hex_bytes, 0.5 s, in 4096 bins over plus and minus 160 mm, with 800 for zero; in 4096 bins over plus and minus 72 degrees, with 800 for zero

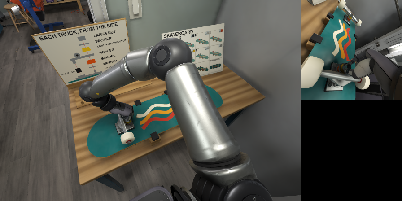R -103 513 308, 0 100 0, 100 0 -5, 5, tips 11 26 104, 13 50 105, 5 38 53, -8 36 46. Base. Head -25 52. Camera 636, 0 79 62, 100 0 0

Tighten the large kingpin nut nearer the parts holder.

8077FF8008007FF8C5FFF81180A7EB800800800800800800800800800800800800800800
